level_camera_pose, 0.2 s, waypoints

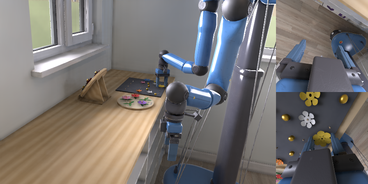R 206 578 1741, 0 100 0, 96 0 27, 51. L 150 510 795, 0 100 0, 0 0 100, 94. Base. Camera 603, 2 35 94, 100 -6 0
R551645685500600500596500527051 L537628449500600500500500600094 B500500500

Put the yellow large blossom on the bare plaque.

R552642685500600500596500527047
